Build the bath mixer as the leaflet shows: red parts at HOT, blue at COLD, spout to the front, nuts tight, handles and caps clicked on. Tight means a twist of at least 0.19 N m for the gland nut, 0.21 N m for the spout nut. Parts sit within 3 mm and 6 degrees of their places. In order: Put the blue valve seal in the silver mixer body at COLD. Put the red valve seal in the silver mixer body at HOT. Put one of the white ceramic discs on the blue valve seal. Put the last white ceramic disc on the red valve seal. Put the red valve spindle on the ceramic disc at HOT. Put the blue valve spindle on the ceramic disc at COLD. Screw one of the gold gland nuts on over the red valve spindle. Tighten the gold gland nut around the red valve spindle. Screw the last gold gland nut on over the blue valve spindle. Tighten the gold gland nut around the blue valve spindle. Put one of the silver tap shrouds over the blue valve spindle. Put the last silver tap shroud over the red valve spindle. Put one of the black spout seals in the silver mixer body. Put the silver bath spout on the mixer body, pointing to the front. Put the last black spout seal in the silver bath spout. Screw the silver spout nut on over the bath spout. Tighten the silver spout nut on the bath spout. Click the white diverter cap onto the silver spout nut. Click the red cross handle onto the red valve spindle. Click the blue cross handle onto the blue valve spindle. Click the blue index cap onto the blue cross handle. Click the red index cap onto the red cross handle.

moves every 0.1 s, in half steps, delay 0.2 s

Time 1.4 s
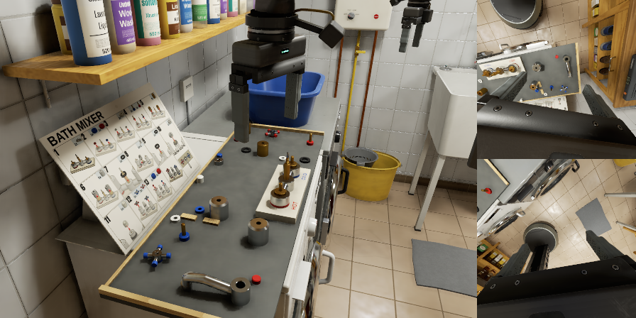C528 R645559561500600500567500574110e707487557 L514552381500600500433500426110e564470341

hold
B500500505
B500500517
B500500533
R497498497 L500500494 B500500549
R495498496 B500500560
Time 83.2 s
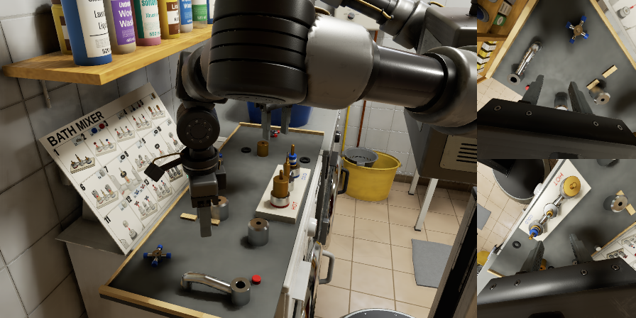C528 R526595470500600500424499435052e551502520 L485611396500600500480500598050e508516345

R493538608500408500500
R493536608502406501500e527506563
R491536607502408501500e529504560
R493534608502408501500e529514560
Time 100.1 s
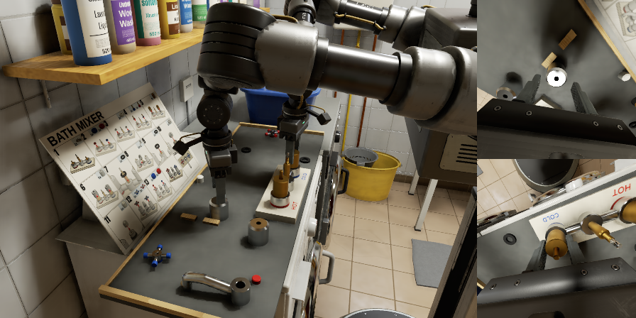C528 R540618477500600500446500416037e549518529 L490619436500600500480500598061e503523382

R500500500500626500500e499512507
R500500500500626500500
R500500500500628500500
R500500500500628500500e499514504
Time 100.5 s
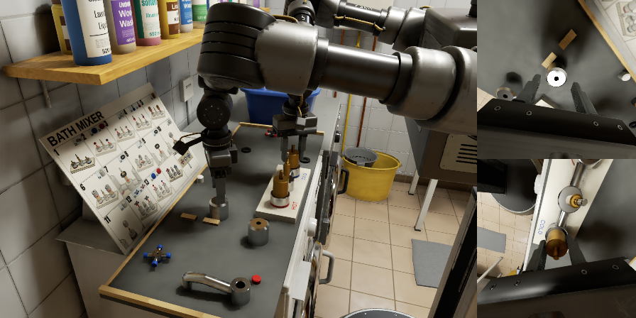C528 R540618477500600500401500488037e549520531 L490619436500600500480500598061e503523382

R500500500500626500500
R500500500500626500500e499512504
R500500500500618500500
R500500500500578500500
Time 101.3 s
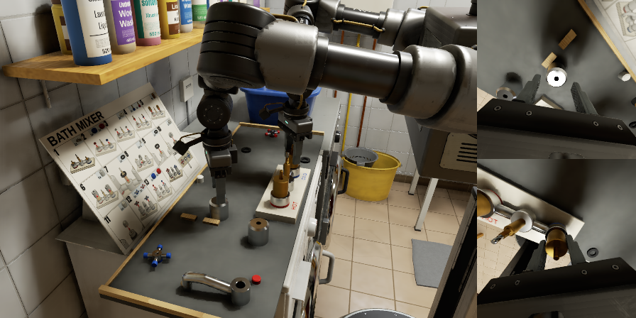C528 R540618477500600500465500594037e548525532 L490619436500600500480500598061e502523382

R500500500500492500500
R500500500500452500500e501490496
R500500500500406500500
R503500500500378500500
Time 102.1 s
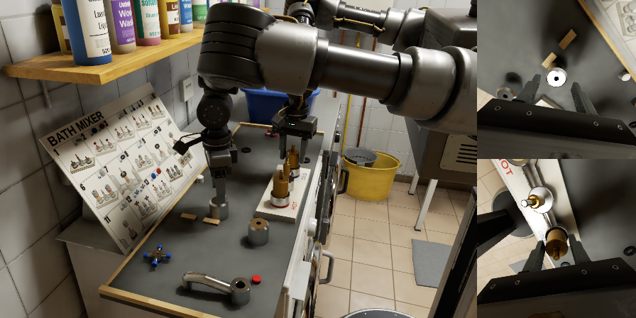C528 R540618477500600500406500535046e548522531 L490619436500600500480500598061e503523382

R500500500499374502500e501488496
R500500500499372502500
R500498500500372500500
R501500498500374500500e501486490
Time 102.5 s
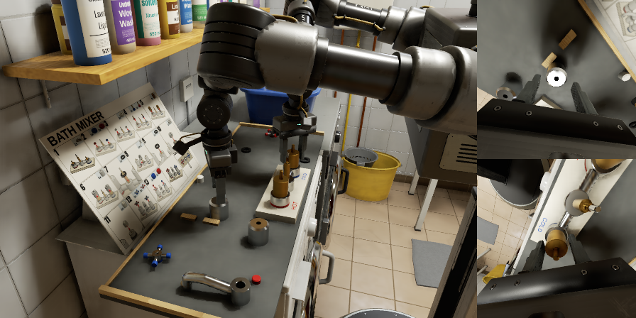C528 R540618477500600500413500450046e549520530 L490619436500600500480500598061e503523382

R500500500502374501500
R500500500502374501500
R500498500500372500500e502484494
R502500501500372500500
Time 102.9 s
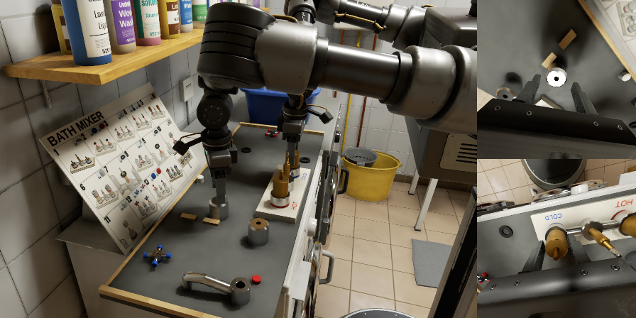C528 R540618477500600500483500401046e549517529 L490619436500600500480500598061e502523382

R502500501500372500500
R500500500500374500500e501488490
R500500500500372500500
R500498500500372500500
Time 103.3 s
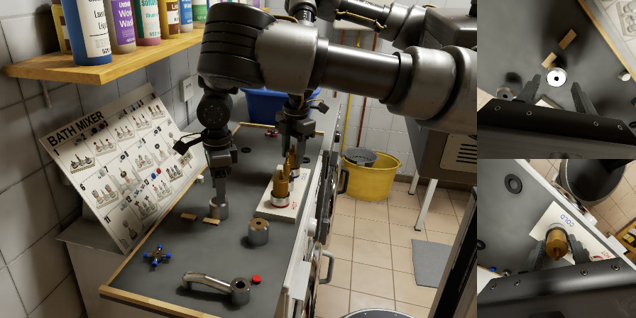C528 R540618477500600500565500424046e549514528 L490619436500600500480500598061e503523382

R501498498500374500500e502484491
R500500500500374500500
R500500500500374500500
R500500500500374500500e502484489
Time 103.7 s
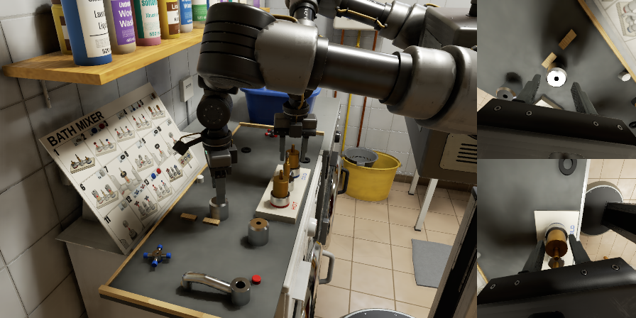C528 R540618477500600500600500503046e549512526 L490619436500600500480500598061e502523382

R500500500500372500500
R500500500500372500500
R500500500500380500500
R500498500500422500500
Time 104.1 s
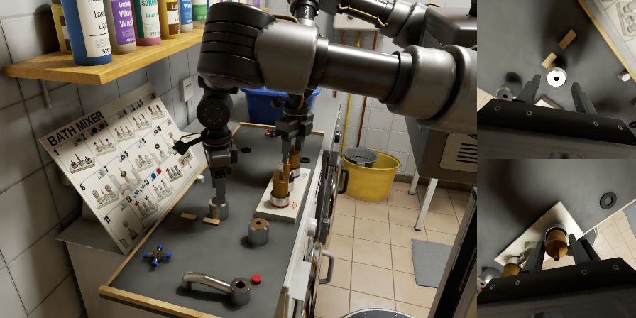C528 R540618477500600500562500579046e550508524 L490619436500600500480500598061e502523382

R500498500500468500483
hold
hold
hold
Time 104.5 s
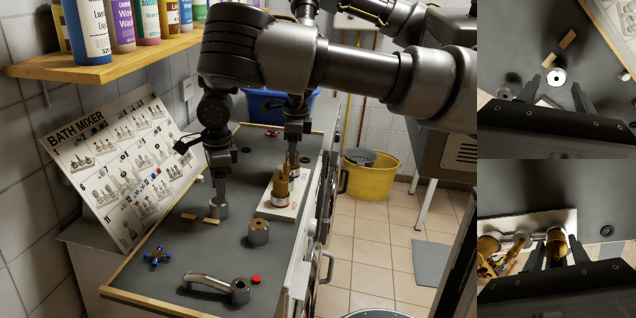C528 R540618477500600500521500598039e550507523 L490619436500600500480500598061e502523382

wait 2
R502500501500548500490e500500500
R502500501500598500500
R502500501500624500500
R500500500500628500500
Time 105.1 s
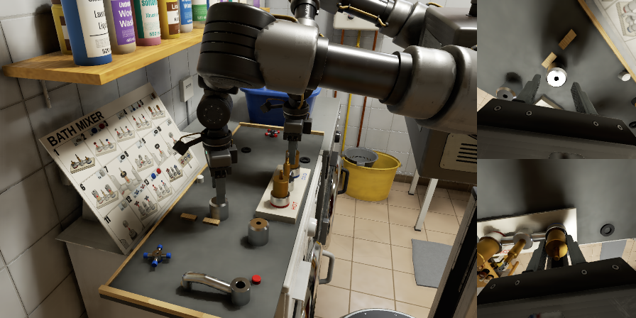C528 R540618477500600500531500595037e550507523 L490619436500600500480500598061e502523382

R500500500500626500500e499512510
R500500500500626500500
R500500500500626500500
R500500500499626502500e499512510
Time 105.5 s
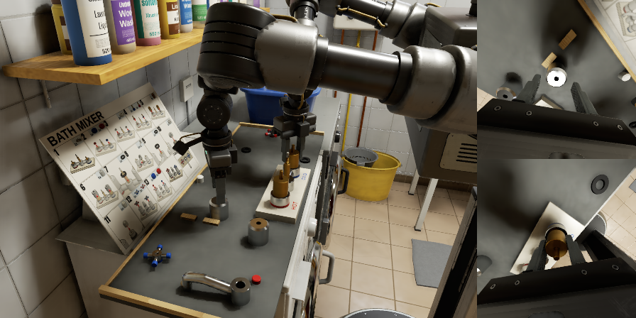C528 R540618477500600500593500537037e549510525 L490619436500600500480500598061e502523382

R500500500499628502500
R500500500500626500500
R500500500500628500500e498514509
R500500500500628500500
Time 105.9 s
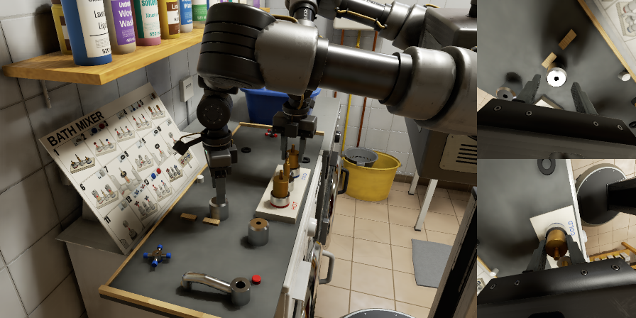C528 R540618477500600500588500453037e549513527 L490619436500600500480500598061e503523382

R500500500500626500500
R500500500500626500500e499512507
R500500500500626500500
R500500500500628500500
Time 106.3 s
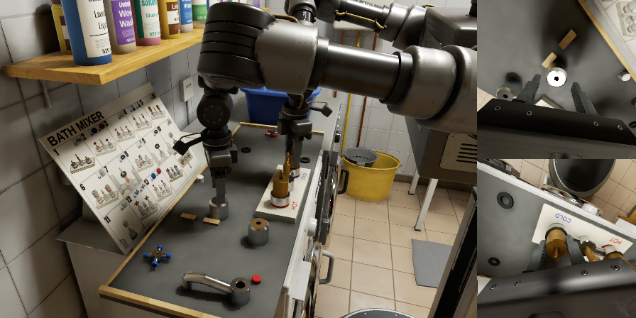C528 R540618477500600500520500402037e549516528 L490619435500600500480500598061e502523382

R500500500500628500500e499512507
R500500500500628500500
R500500500500626500500
R500500500500626500500e499514504
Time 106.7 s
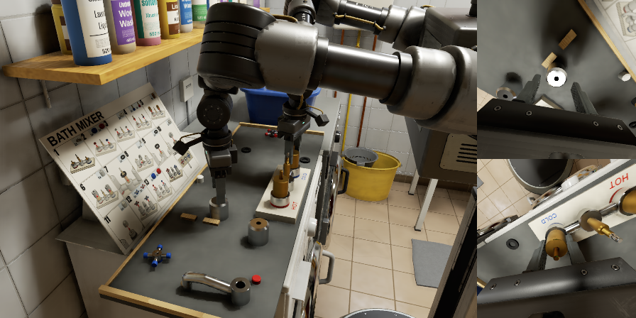C528 R540618477500600500437500422037e549519530 L490619436500600500480500598061e502523382

R500500500500628500500
R500500500500628500500e499512504
R500500500500628500500
R502500501500628500500e500508506
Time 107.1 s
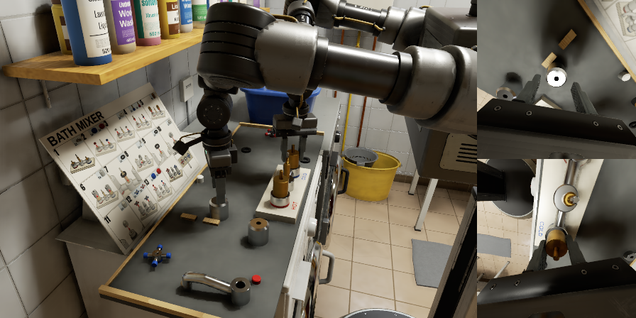C528 R540618477500600500400500499037e548521531 L490619436500600500480500598061e502523382

R502500501500628500500
R502500501500620500500
R502500501500578500500
R500500500500534500514
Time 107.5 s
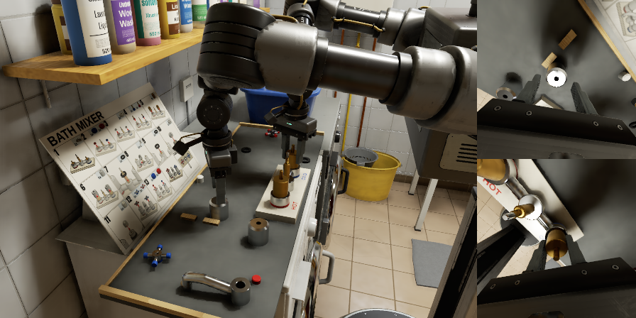C528 R540618477500600500436500577037e548523532 L490619435500600500480500598061e502523382

R500500500500506500509
hold
hold
hold
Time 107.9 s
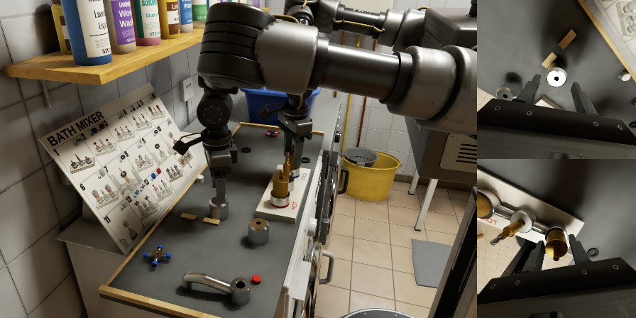C528 R540618477500600500466500594051e548525532 L490619436500600500480500598061e503523382

hold
R502500501500492500500
R502500501500452500500
R500500500500408500500e501484496
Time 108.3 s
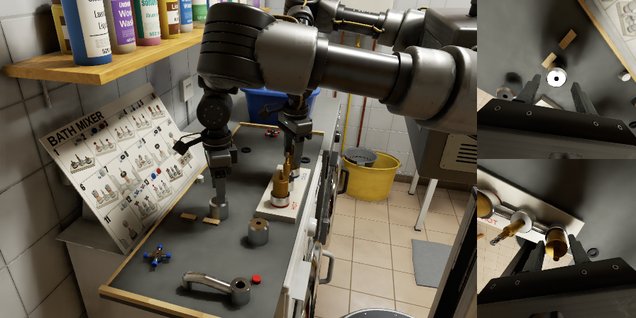C528 R540618477500600500466500594046e548525532 L490619436500600500480500598061e503523382

R501500498500384500500
R501500498500378500500
R501498498500376500500
R500500500500376500500e501482496
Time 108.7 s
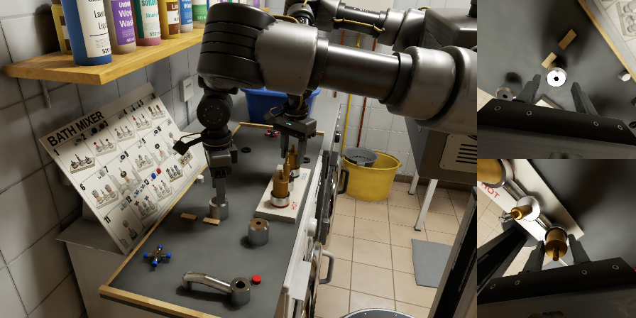C528 R540618477500600500424500565046e548523532 L490619436500600500480500598061e503523382

R500500500500378500500
R500500500500378500500
R500498500500378500500
R500500500500378500500e501484496
